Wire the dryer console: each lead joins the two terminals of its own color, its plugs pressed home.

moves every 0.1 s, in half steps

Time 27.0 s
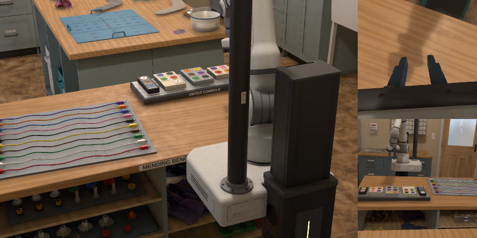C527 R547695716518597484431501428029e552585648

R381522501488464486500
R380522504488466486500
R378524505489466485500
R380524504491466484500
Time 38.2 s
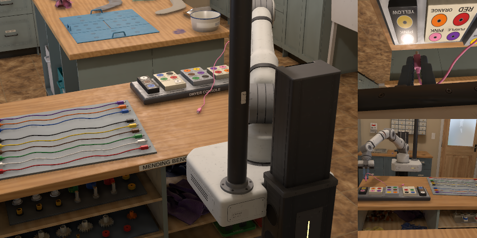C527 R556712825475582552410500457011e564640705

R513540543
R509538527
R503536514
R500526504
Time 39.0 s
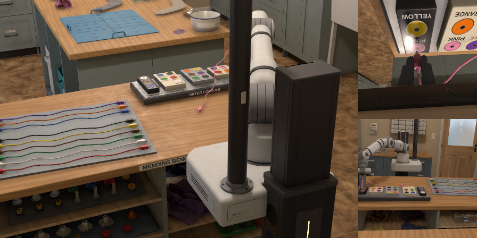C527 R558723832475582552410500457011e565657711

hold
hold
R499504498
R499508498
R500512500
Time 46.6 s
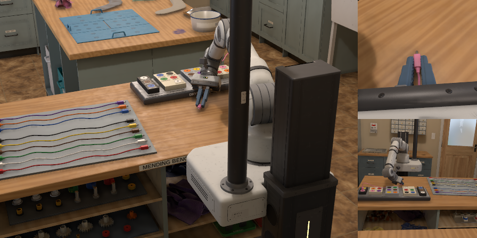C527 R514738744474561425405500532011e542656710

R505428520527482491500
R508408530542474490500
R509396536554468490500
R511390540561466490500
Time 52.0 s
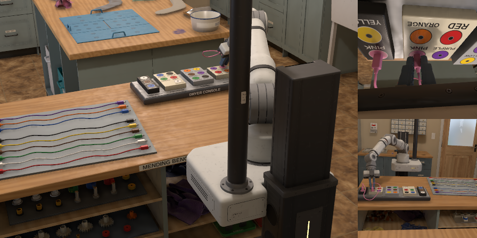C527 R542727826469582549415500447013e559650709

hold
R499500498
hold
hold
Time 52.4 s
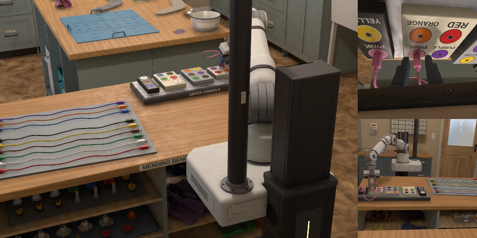C527 R542726826469582549415500447026e558649709

R501498497
R502492496
R506478490500498500500
R507462484
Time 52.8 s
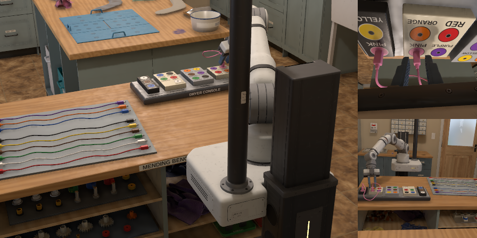C527 R543723825469582549416500446026e559647708

R504442475497496499500
R500428463494492497500
R488424454489488493500
R467434445485482490500
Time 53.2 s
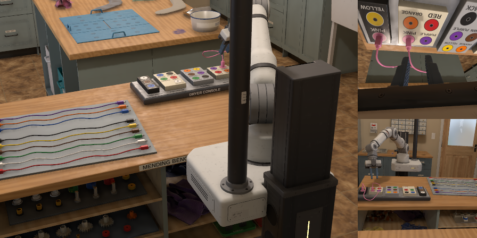C527 R541708816469585542420500441026e559634703

R443456436483474487500
R424476431480470481500
R410490427479468480500
R403498426480466477500
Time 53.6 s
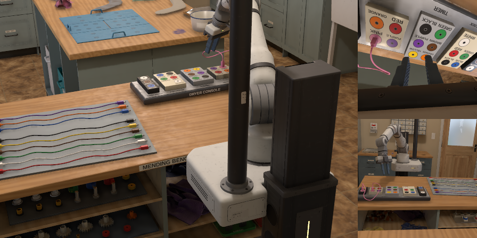C527 R524704801474594522435500424026e550627699

R402500425480466477500
R402498425482468476500
R402498425485468474500
R400498426487466473500
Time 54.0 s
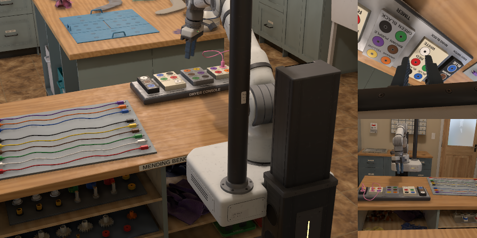C527 R502704785489599506456501410026e535625695

R400498426487466473500
R401500427489466472500
R401500427490466471500
R400500426492468470500
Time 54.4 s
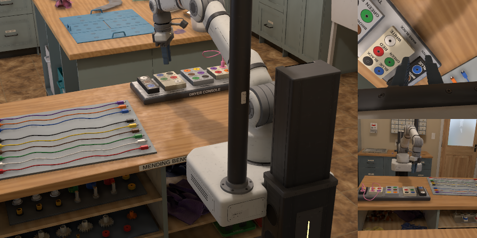C527 R480703769511599498480500402026e519627690

R398500427495468471500
R398498427498466471500
R401500427499466470500
R402502429501468469500
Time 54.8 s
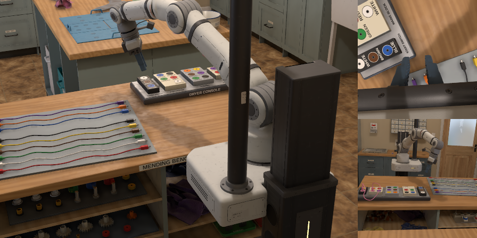C527 R458703753533594502506500400026e501633683

R407514433502468471500
R417530439503468473500
R431548447506470474500
R443566456507472475500
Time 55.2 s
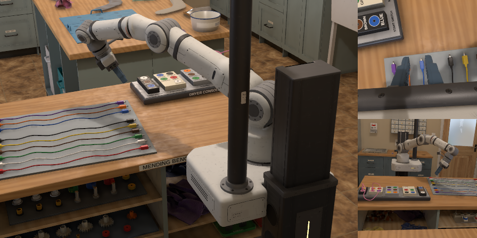C527 R441711740550585515529500404026e484646674

R452574465508474477500
R463570471507476480500
R471556477505482485500
R480538486504488491500
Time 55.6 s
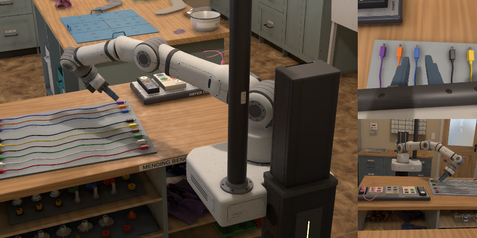C527 R433725734558577527543500410026e475659668

R490520494502494496500
R496506498502498499500
hold
hold
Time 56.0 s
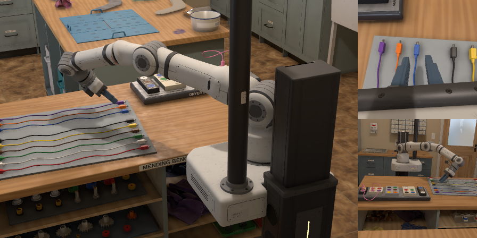C527 R432727734559576529545500411026e474662667

R509510504502500496500
R517522509505500493500
R527536515506500487500
R534546520508500482500
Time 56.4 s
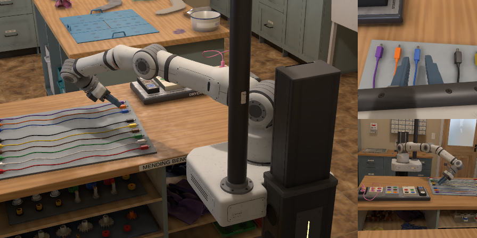C527 R436733736564570532545500411026e474665668

R531548519507500484500
R524540514506500490500
R517524509
R509516504
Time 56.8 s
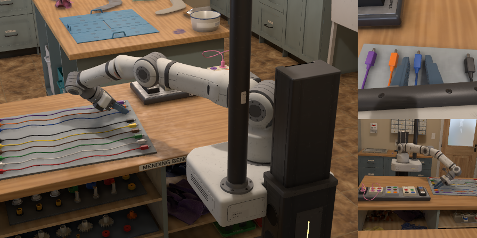C527 R441740739568564534545500411026e474673669

R504506502
hold
hold
hold
R500504500500500500474
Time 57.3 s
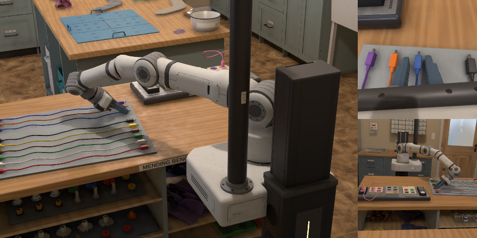C527 R441741739568564535545500411026e474672670

hold
hold
hold
hold
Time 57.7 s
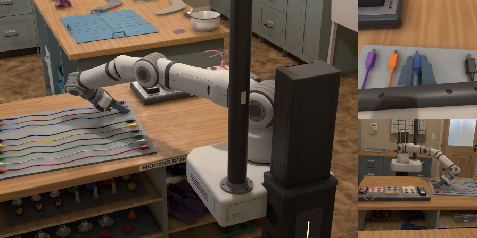C527 R441741739569564535545500411011e474673670

hold
R500498500498500501500
R502488499
R506468499499504505500
R512446498497510511500
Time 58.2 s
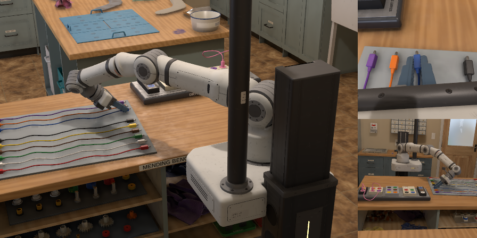C527 R442738739568565533544500410011e474668670

R526424497492518518500
R538406494488524528500
R549396493487530537500
R558394492489536541500
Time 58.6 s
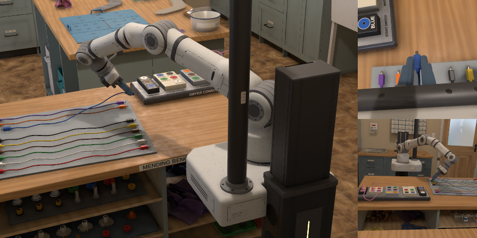C527 R449719738557580518528501404011e484642672

R567406489491536540500
R582424486493532536500
R599446480495528532500
R613468477498524529500
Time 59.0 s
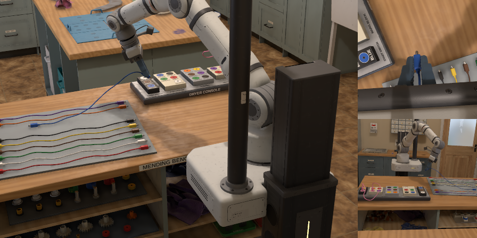C527 R467702735535594502504501400011e505614670

R623486474500520525500
R628494471499520523500
R632496469501520522500
R633496470501520522500
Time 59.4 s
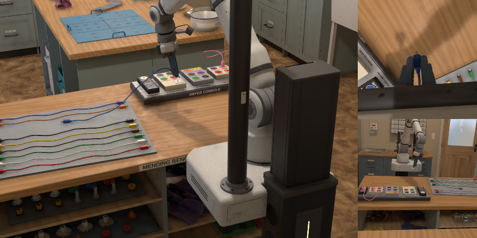C527 R495700729516599499488501401011e527596661

R625496473503518521500
R612498478503518521500
R576500491506520522500
R532502512507522524500
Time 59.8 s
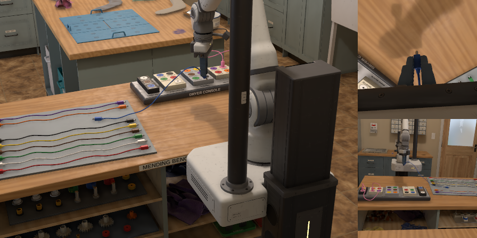C527 R518700725499600501473500404011e543588653

R483504535508524526500
R439508555511526528500
R412508564513526527500
R404508566514524529500
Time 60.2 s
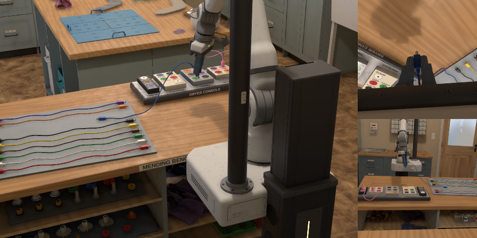C527 R508701736480597510456500410011e543590657

R402508567516526528500
R402510567518526527500
R399510565519526526500
R399510565521526525500
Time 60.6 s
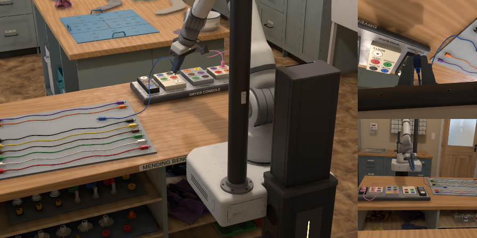C527 R487703750465590527439500421011e536595665

R406508561520524523500
R415508553519520521500
R431506541516516516500
R454504528510512510500
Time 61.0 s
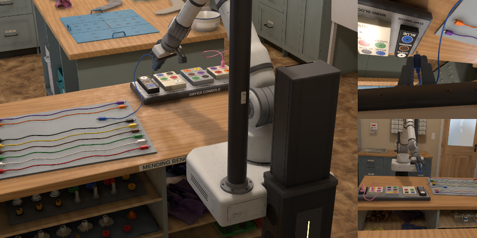C527 R470705762458579545427500432011e528601670

R474500515506506506500
hold
hold
hold
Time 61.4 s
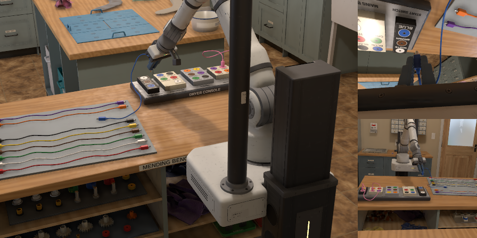C527 R467705764457577548425500433011e526603671

hold
R500500500
hold
R499504505
R498512513503500501500
R498524524
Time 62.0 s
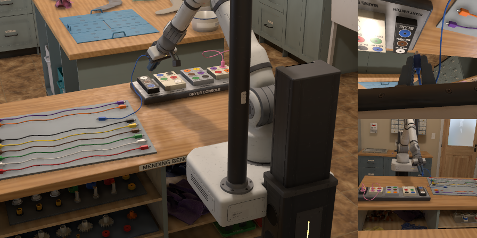C527 R466707766457576548425500433011e526604672

R497534539
R494542547
R494546547
R496544534
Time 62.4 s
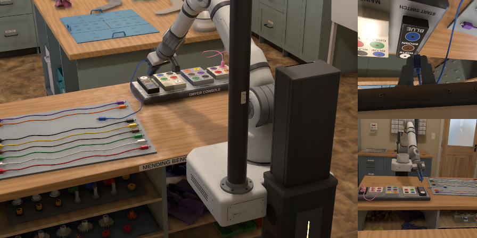C527 R465717775457576548425500433011e523613681

R498540522
R499530510
R499522503
R500514500
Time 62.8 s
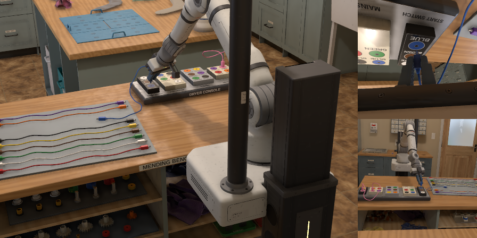C527 R465723777457576548425500433011e522618685

R501510497
R500510500
R500512500
R500514500
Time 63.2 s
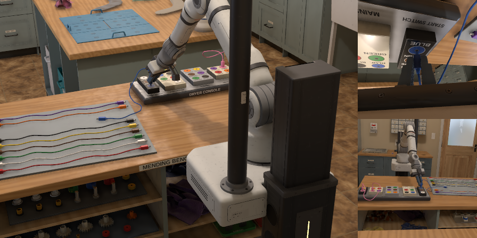C527 R465725777457576549425500433011e521619686

R501516497
R500524500
R500530500
R500538500
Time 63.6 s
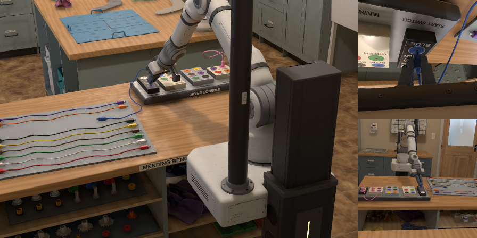C527 R465725777456575550425500433011e521620686

R500544500
R500546500
hold
R500542500
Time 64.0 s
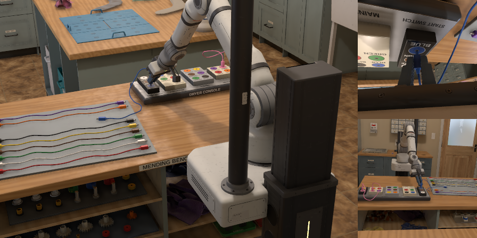C527 R465725777455574550425500433011e521620687

R500534500
R500526500
R499518498
R500514500
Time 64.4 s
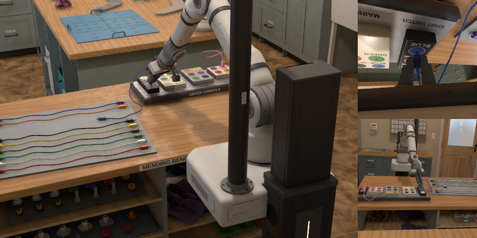C527 R465725777457576549425500434011e521620686

hold
R498512501
hold
hold
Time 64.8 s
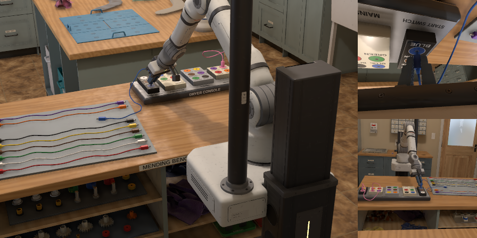C527 R465725777457576549425500434011e521620686

R500502500
R500494500
R500492500
hold
